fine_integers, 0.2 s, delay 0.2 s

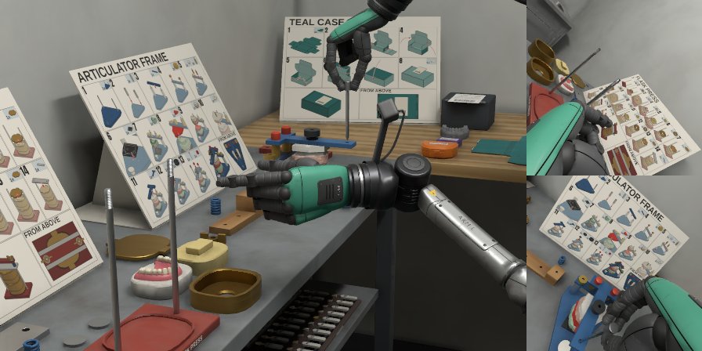R 540 -112 226, -1 1 -100, 100 -3 -1, 6, tips 15 37 124, 24 57 125, 6 58 125, -10 43 56, -22 41 51. L 552 315 168, 99 -13 -1, -13 -99 -1, 63, tips 14 6 124, 15 -100 125, 6 -43 74, -10 -41 66, -21 -39 60. Base. Camera 94 1347 479, 37 -89 -27, -92 -38 -1
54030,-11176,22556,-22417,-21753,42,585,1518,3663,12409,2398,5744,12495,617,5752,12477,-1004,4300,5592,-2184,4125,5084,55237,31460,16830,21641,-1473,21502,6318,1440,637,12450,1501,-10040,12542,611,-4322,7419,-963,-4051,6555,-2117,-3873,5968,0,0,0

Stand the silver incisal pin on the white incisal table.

53958,-11134,22063,-22416,-21754,40,0,1622,4579,12118,2280,5196,12311,554,5374,12338,-1016,4325,5581,-2108,4047,5153,55243,31466,16830,21640,-1472,21501,6272,1447,624,12454,1500,-10063,12557,612,-4323,7429,-964,-4049,6561,-2094,-3876,5978,-2,-6,0
